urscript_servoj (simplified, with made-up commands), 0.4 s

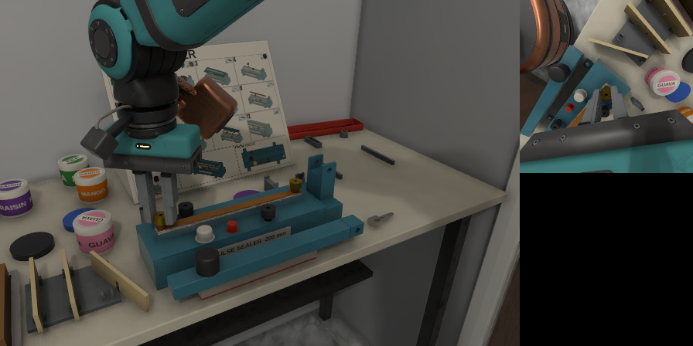R joints -35 0 118 0 61 60, 514 316 88, 0 0 -100, 42 91 0, 18. Camera 33 313 379, 86 -24 -45, -27 -96 0
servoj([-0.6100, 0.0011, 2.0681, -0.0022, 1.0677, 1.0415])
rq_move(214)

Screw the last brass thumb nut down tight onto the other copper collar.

servoj([-0.6114, 0.0034, 2.0682, -0.0042, 1.0691, 2.0793])
rq_move(254)
